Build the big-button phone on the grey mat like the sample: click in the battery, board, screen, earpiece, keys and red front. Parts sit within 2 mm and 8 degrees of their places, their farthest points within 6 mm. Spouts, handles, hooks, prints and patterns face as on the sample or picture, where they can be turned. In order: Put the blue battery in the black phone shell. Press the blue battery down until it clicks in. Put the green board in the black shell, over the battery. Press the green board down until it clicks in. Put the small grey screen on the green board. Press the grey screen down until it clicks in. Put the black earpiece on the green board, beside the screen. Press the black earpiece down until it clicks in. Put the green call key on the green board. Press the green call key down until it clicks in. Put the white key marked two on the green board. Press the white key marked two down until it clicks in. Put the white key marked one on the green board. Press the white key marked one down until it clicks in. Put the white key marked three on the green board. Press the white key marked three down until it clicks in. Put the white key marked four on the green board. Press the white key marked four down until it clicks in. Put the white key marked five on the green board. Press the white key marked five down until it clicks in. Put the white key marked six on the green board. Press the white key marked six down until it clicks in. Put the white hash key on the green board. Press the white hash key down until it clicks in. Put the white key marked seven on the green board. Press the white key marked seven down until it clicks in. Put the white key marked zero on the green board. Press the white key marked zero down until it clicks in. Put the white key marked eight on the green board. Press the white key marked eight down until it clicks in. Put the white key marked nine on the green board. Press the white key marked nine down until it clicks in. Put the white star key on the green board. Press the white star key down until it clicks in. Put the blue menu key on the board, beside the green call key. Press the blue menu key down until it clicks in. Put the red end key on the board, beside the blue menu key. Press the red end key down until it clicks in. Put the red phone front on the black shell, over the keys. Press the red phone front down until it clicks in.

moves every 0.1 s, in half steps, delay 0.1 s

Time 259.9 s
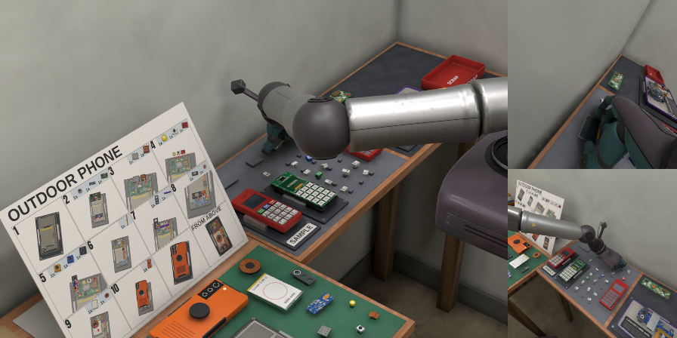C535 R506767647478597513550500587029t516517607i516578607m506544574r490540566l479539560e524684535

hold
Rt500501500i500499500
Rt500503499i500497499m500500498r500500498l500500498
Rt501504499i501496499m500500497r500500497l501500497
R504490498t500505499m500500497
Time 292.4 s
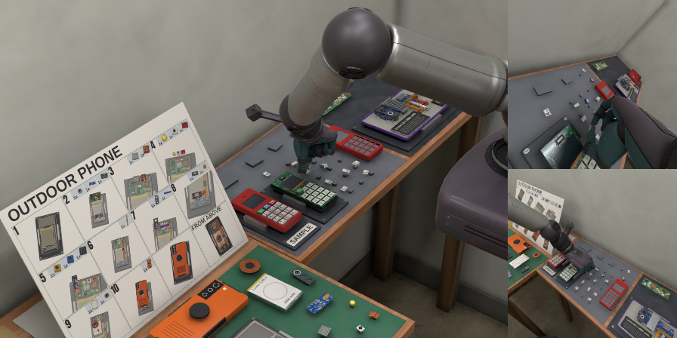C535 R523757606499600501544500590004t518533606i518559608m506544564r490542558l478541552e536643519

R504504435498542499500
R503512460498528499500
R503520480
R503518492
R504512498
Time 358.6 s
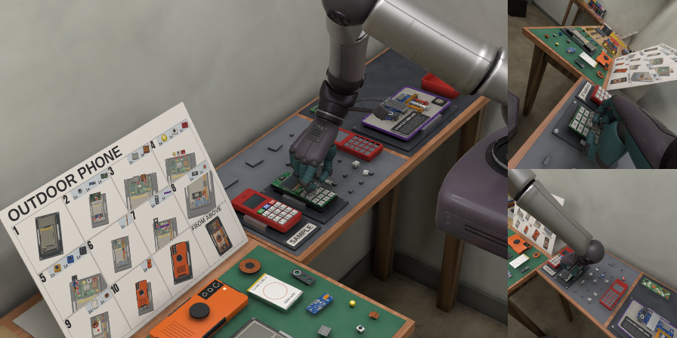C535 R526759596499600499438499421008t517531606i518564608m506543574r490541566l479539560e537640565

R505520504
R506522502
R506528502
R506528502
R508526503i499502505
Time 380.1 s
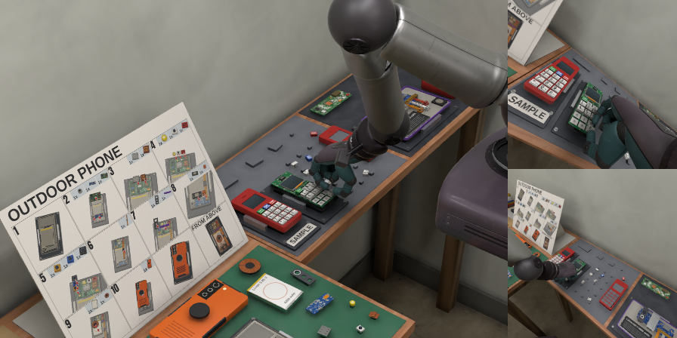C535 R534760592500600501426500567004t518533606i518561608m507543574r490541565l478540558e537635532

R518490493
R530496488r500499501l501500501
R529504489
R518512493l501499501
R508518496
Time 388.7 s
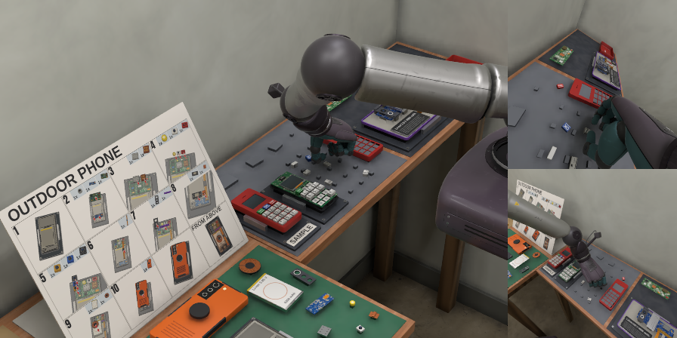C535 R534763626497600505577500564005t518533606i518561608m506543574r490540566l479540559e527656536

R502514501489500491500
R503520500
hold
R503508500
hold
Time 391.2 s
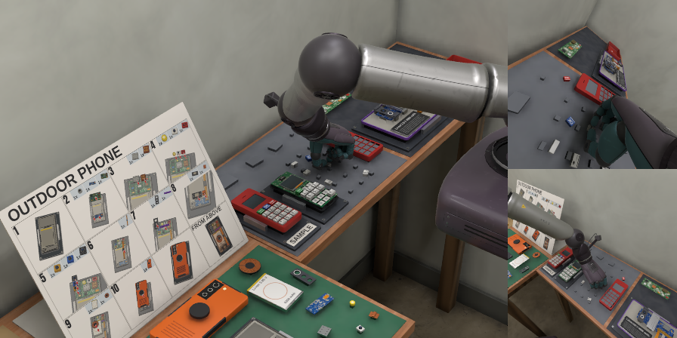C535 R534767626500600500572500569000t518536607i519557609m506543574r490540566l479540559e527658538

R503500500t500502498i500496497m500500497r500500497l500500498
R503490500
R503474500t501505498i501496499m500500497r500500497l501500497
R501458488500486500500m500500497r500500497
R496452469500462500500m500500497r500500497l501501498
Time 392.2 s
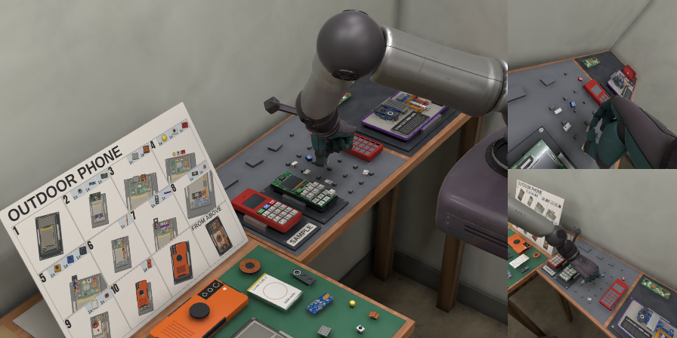C535 R532758615500600500533500595000t518535607i518556609m506544567r490540559l479540554e534642527

R482486418500398500500m500501499r499501499l500501499
R482486418499400502500
R484486419499402502500
R486488426500410503500e521464521
R488492437500422503500e514478518
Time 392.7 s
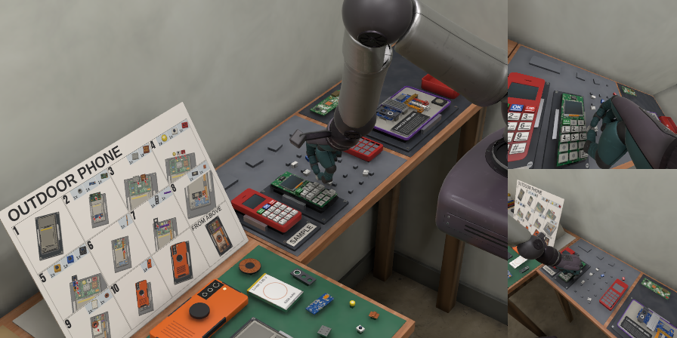C535 R528755597501600500458500591000t518535607i518556609m506544565r490542558l478541552e542629527

R491502453499442502500e501494516
R495516471499464502500
R498526486499482502500
R501530496
R503524500
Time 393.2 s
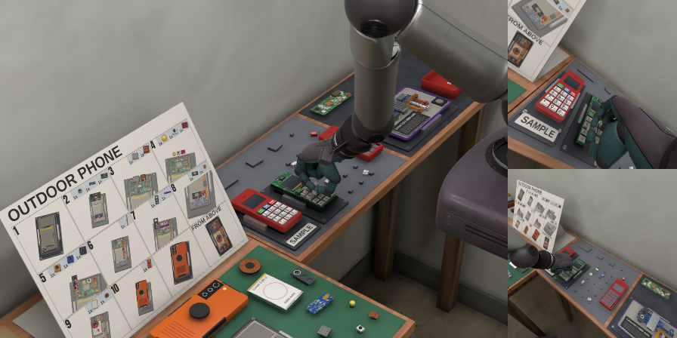C535 R526757587500600500425500566000t518535607i518556609m506544565r490542558l478541552e542628529

hold
R502504501500500500500
hold
hold
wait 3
R503500500500490500500
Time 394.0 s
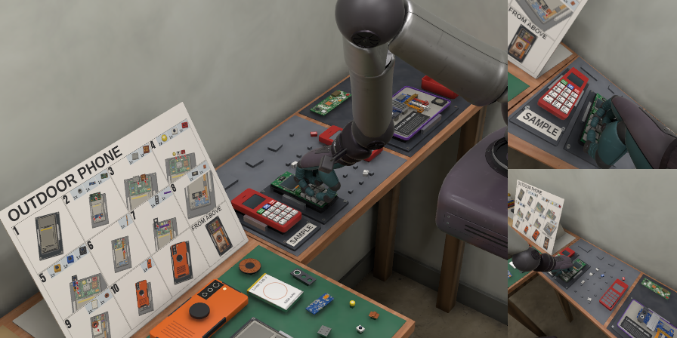C535 R525760587500600500424500565000t518535607i518556609m506544565r490542558l478541552e539632530

R502500501500482500500
R502500501500484500500
hold
hold
hold
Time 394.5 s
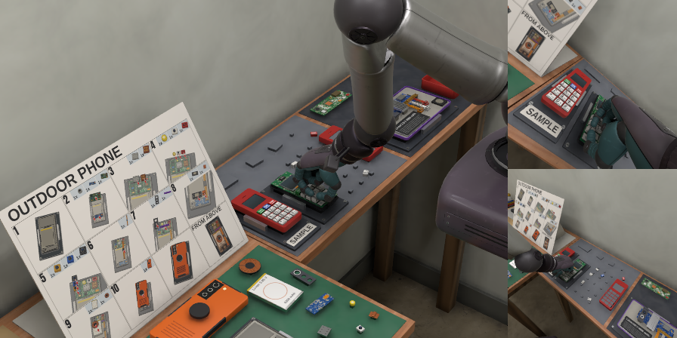C535 R525760587500600500419500559000t518535607i519556609m506544565r490542558l478541552e539632532

Rt500502499i501498499
Rt500499500i500499500
Rt500498500i500502500
Rt500496500i499504500
Rt500497500
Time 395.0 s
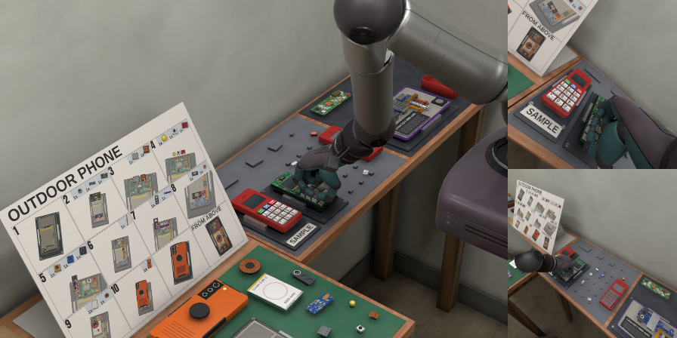C535 R525760587500600500419500559002t518533607i519556608m506544565r490542558l478541552e539632533

Rt500499500
Rt500501500i500502500
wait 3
R503494500500490500500t500498500i499504500m500499504r500499502l500499502
R503488500500480500500m500500506r500499504l500500503
R503488500500456500500m500499507l500499503
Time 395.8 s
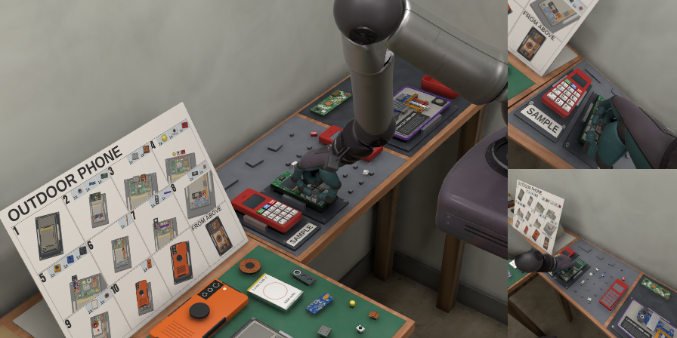C535 R525759587500600500417500556006t518532607i518562608m506544567r490541559l478541553e539631534

R502492501500434500500m500500505l500500503e498500559
R500496500500414500500i500499500r500500502e492510570
R501498498497406500500m500500502r500500502
R502498497497402500500r500500502l501500502e490522563
R504500498497402500500r500500502
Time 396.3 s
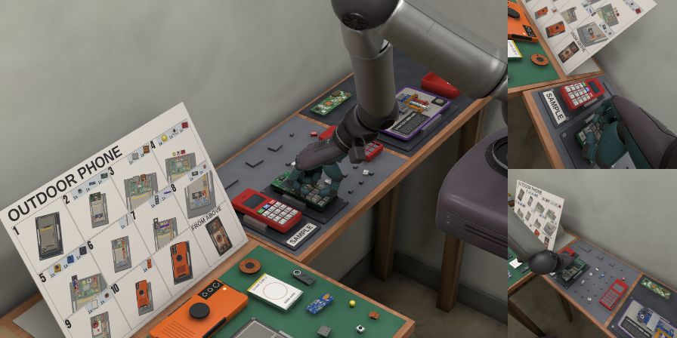C535 R525758587500600501400500504008t518530607i518563608m506543573r490540563l478540557e538632547

R504500498500402500500r500500502
R503498500500404500500r500500502l500499501
R504498501500414500500e486530522
R504500501498428499500
R503504500498448499500
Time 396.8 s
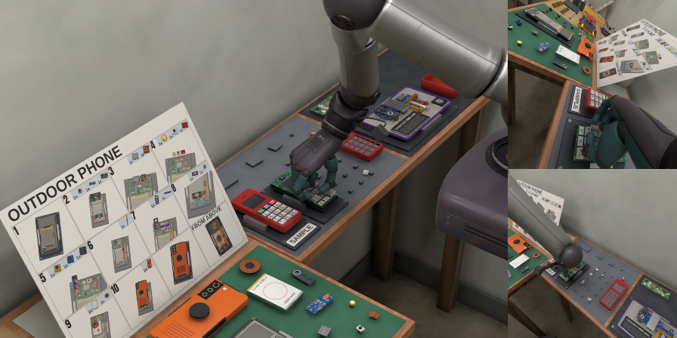C535 R525758587500600501422500438008t518530607i518563608m506543574r490540566l478539559e536638554

R501506498498468499500
R503506500
hold
hold
R501498498499500502500
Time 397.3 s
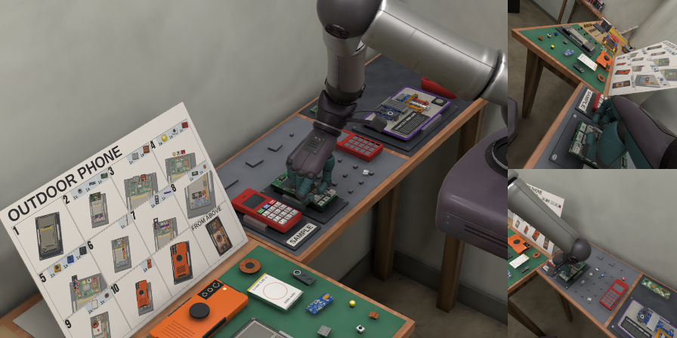C535 R525759587501600500435501424008t518530607i518563608m506543574r490540566l478539559e534640554

hold
hold
hold
R502502501
R502504501
hold
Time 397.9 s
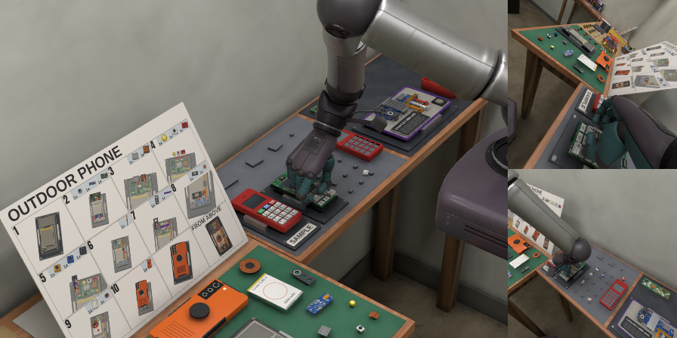C535 R524760586500600500435500424008t518530607i518563608m506543574r490540566l478539559e534641555

hold
R503500500
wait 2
Rt500505500i501494500
hold
Ri501494500
Rt500498499i501494499
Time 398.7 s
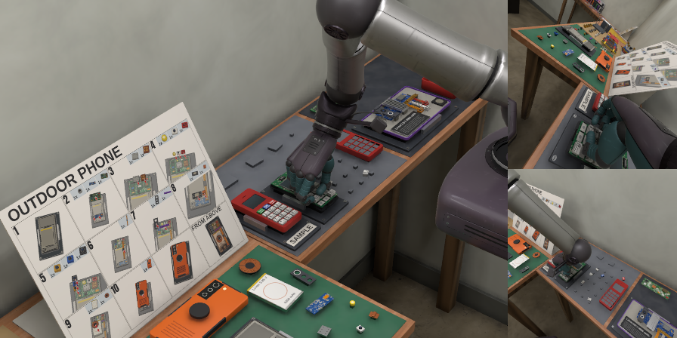C535 R525760586500600500435500424003t518533607i518559609m506543574r490540566l478539559e534641555

Rt500500498i500497498l501500500
Rt500503497i500496497m500500497r500500497l501500498
Rt500505498
Rt500505498i501496498m500500497r500500497l501500497
Rm500500497r500500497
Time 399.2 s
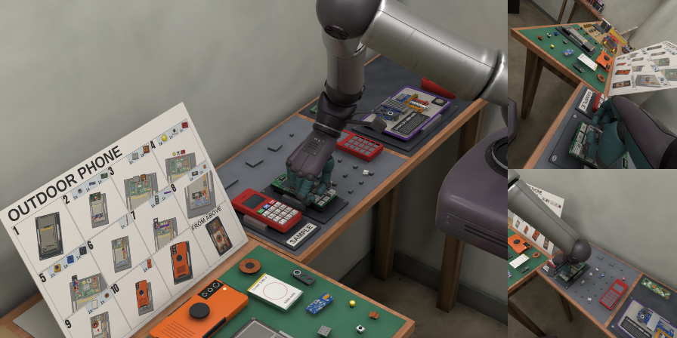C535 R524760586500600500435500424003t518532607i518558609m506543571r490540564l479539557e534641555

Rm500500497l501500498
Ri501495497m500500497r500500497l500500498
hold
R503498500500502500500m500500497r500501497l500501498
R503498500500506500500
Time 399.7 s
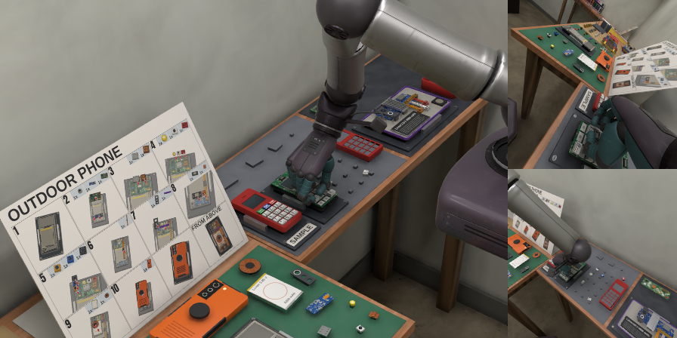C535 R524760586500600500435500424003t518533607i519558609m506543567r490540560l479540554e534641555

R503498500500508500500
Rm500501499r500501499l500501499
hold
hold
Rt500502499i500497499
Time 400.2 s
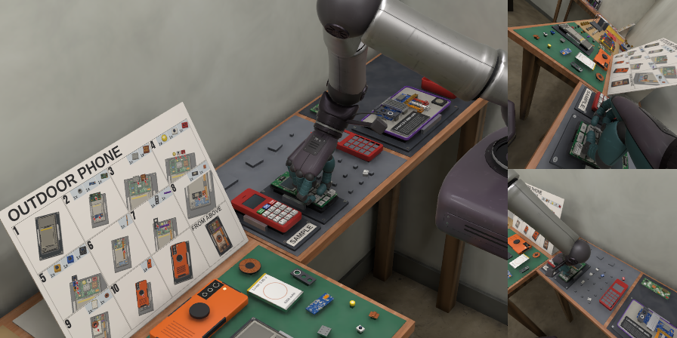C535 R525760586500600500432500427004t518533607i519558609m506544565r490542558l478541552e534640555

Rt500500499i500499500m500499500
Rt500498500i500502500r500499500
Rt500496500i500504499
Ri500505499m500500501r500500501l500499501
R503498502t500499500i499504500m500500505r500500503l500498504
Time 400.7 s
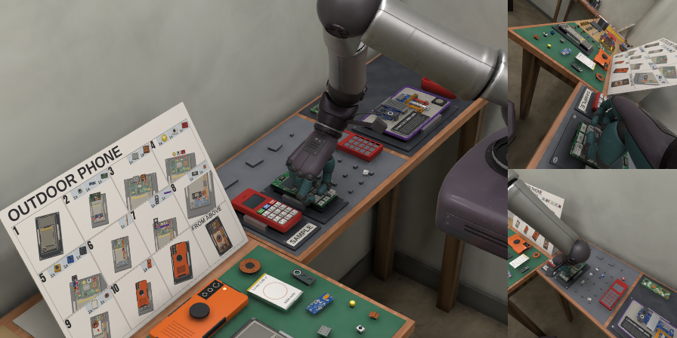C535 R525760586500600500432500427006t518531607i518560608m506543565r490541558l478541552e534640555

Rt500501500m500500506r500500504l500500503
Rm500500506r500500502l500500503
Rm500500505r500500502l500500503
Rr500500502l500500502
hold
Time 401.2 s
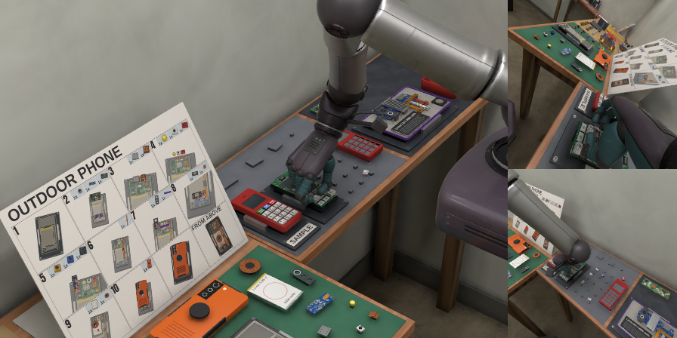C535 R525760587500600500432500427008t518530607i518564608m506543573r490541562l478540557e534640555

Rr500500502l501500501
Rr500500502
hold
R503496500r500500502l500499501
R503492500
R508490509
R515494527
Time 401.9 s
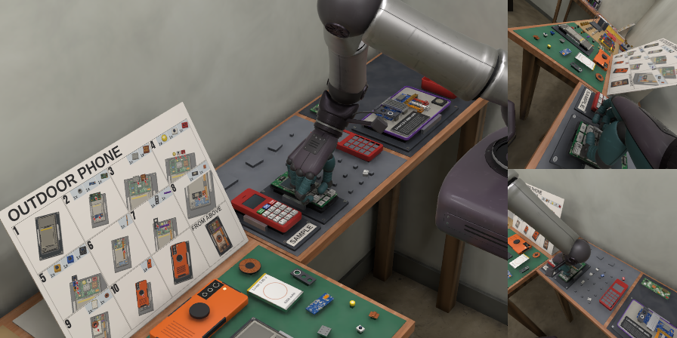C535 R525759587500600500432500427008t518530607i518564608m506543574r490541566l478539559e535640555

R518502532502500501500
R515510524
R507514510
R505518504
R504524501
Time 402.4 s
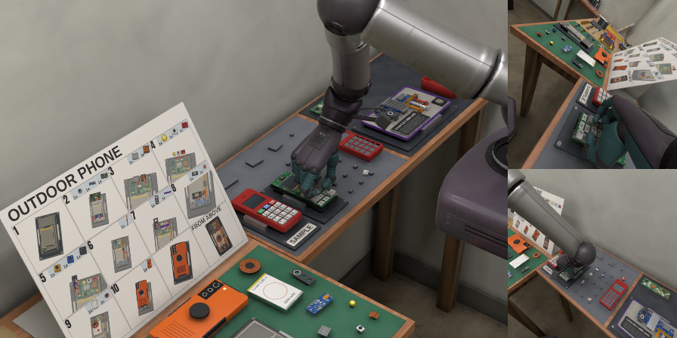C535 R527760591499600500432500427008t518530607i518563606m506543574r490541566l478539559e535642559

R506528502
R507530500
Rt499500500i499502504
Rt498500501i499503506
hold
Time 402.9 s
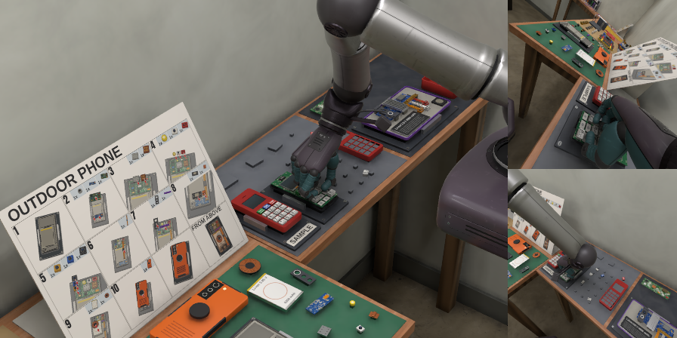C535 R527761591498600499432498427006t519531606i519561603m506543574r490541566l478539559e534643560

Ri498504508
Rt497500502i498504509
R507516500t498501500i499504505
R507500500t499504499i500501503m500500498r500500498l501500498
R520486513502496497500t499504498i500500502m500500497r500500497
R542472534502490497500m500500497l501500497e506492512
R563474559501484498500t499497501i499500501m500500502r500500502l500500502e506504538
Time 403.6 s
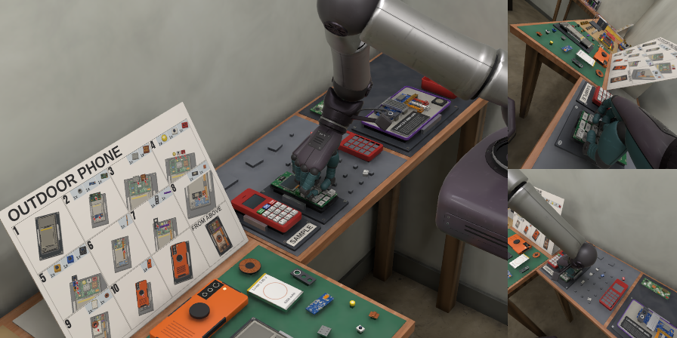C535 R528760592500600499433499426003t518534605i518562607m507543571r490541564l479539558e535641561

R580488577502480501500r500500502l500500502e506520560
R587508584500478500500
R590518587500478500500
R583520579500478500500
R568518565500482500500
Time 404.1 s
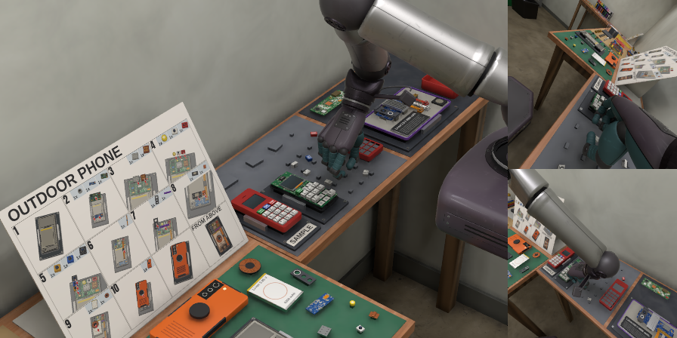C535 R543759607500600500443500418007t517531606i518563607m507543574r490541566l479539559e537646573

R550522546500488500500
R531526529
R516530515501496498500
R506530505
R503524500
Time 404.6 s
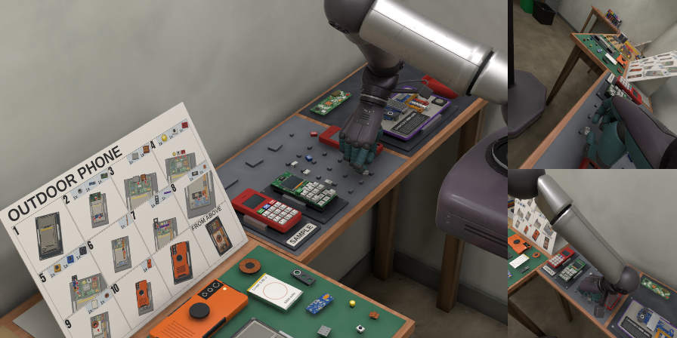C535 R554764618500600500451500413007t517531606i518563607m507543574r490541566l479539559e539654584

hold
hold
hold
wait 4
Rt500505500i500496500
hold
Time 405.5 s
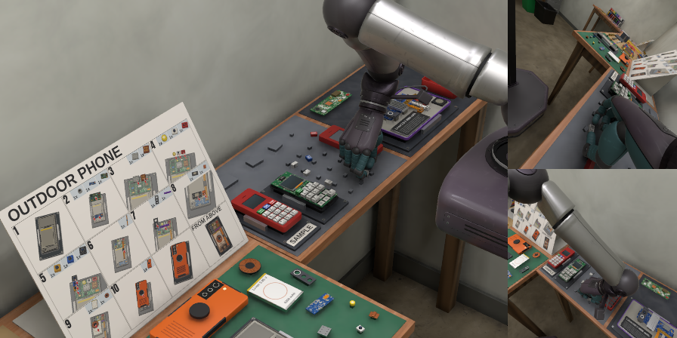C535 R554767618500600500451500413006t517532606i518562608m507543574r490541566l479539559e539656585

Ri500495500
Rt500497500i500498500
Rt500500499
Rt501503498i501497499m500500497r500500497l500500498
R500494500
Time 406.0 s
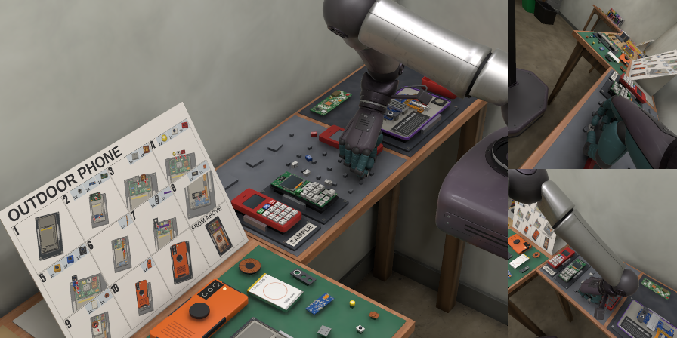C535 R554767618500600500451500413001t517534606i518558607m507543573r490541565l479539559e539656585

R500478500i501497499m500500497l501500497
R491462485500502500500t500502499i500498499m500500497r500500497
R475450463500508500500t500502501i500497501m500500503r500500503l500500503
R455454437500512500500t500502502i500497502
R439464418499514502500t500502501i500497501
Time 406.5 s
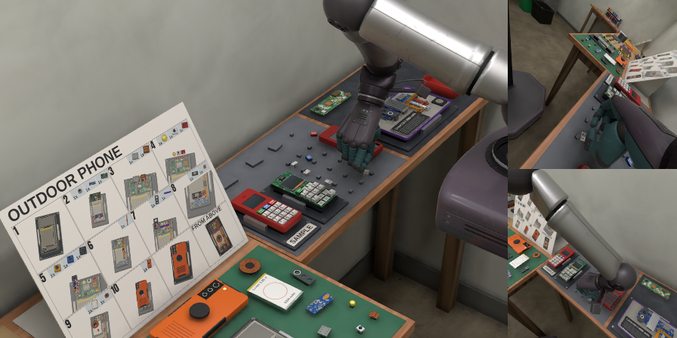C535 R551761614500600500449500414000t518538605i519554607m507543571r491540564l479539558e539651581

R431476409499516502500t500503501i500497500e483458414
R429482405500518500500t500504500
R433486410500518500500t500502500i500499500
R443488421500516500500t500502498i501497498m500500499r500500499l500500499
R456496439499512502500i501496498m500500498r500500497l500500497
